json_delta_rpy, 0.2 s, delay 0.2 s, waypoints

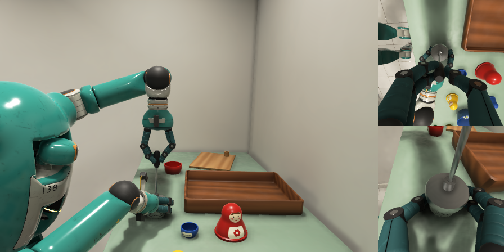R 411 67 23, 9 84 -53, 99 -2 13, 54, tips 0 -28 145, 12 48 147, -12 39 147. L 424 69 184, 0 0 -100, 100 9 0, 5, tips 0 11 145, 12 -12 146, -12 -10 146. Base. Camera 595 -676 404, -10 98 -16, 99 11 2

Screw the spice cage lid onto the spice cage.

{"right": {"position": {"x": -0.3, "y": -0.6, "z": 0.0}, "rotation": {"roll": -0.5, "pitch": 0.0, "yaw": -0.7}, "grip": 0.32, "thumb": {"thumb_x": 0.0, "thumb_y": 19.0, "thumb_z": -6.1}, "index": {"index_x": 0.0, "index_y": 0.3, "index_z": 0.0}, "middle": {"middle_x": 0.0, "middle_y": -25.8, "middle_z": -5.7}}, "left": {"position": {"x": -0.2, "y": -1.4, "z": 0.0}, "rotation": {"roll": -0.1, "pitch": 0.1, "yaw": -49.9}, "grip": 0.00, "thumb": {"thumb_x": 0.0, "thumb_y": -20.0, "thumb_z": -10.0}, "index": {"index_x": 0.0, "index_y": 15.8, "index_z": -7.1}, "middle": {"middle_x": 0.0, "middle_y": 15.8, "middle_z": -7.1}}, "base": {"forward": 0.0, "left": -0.3, "turn_left": 0.0}}
